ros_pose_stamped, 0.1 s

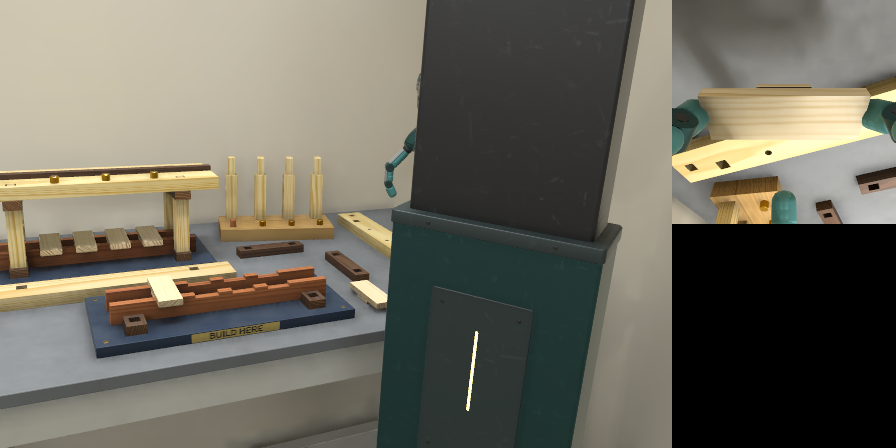R 389 339 104, -12 20 -97, -99 -8 11, 93, tips 0 -62 152, 54 31 152, -35 20 151. Base. Camera -823 -190 425, 83 48 -28, 52 -86 5
pose: {position: {x: 0.3891, y: 0.3388, z: 0.1039}, orientation: {x: -0.724, y: 0.679, z: 0.115, w: 0.033}}
gripper: {position: 0.0925}
thumb: {thumb_x: 0.0000, thumb_y: -0.0618, thumb_z: 0.1521}
index: {index_x: 0.0536, index_y: 0.0309, index_z: 0.1522}
middle: {middle_x: -0.0347, middle_y: 0.0200, middle_z: 0.1512}
base: {forward: 0.0000, left: 0.0000, turn_left: 0.000}

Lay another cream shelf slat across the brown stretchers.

pose: {position: {x: 0.3840, y: 0.3391, z: 0.1074}, orientation: {x: -0.713, y: 0.691, z: 0.118, w: 0.033}}
gripper: {position: 0.0778}
thumb: {thumb_x: 0.0000, thumb_y: -0.0497, thumb_z: 0.1518}
index: {index_x: 0.0395, index_y: 0.0204, index_z: 0.1521}
middle: {middle_x: -0.0348, middle_y: 0.0197, middle_z: 0.1513}
base: {forward: 0.0000, left: 0.0000, turn_left: 0.001}
